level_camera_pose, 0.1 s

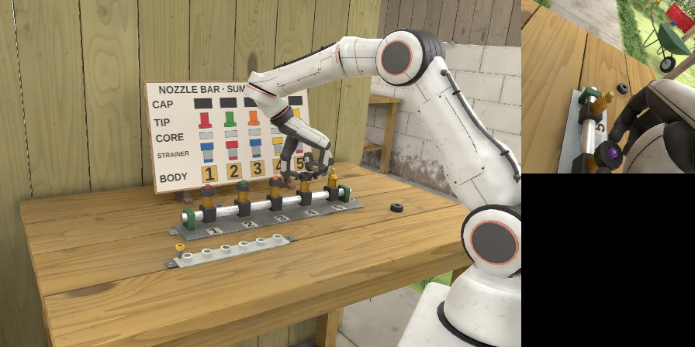R 147 376 1212, 3 100 0, 98 -3 20, 21, tips 24 37 154, 24 97 157, 9 62 104, -14 58 88, -31 56 82. Base. Camera 467, 1 29 96, 100 -5 0
R537594553503600500598497520021t500500500i500500500m500500500r500500500l500500500 B500500500

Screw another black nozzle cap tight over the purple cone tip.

R537594553503600501591497542021m500500501r500500502l500500502
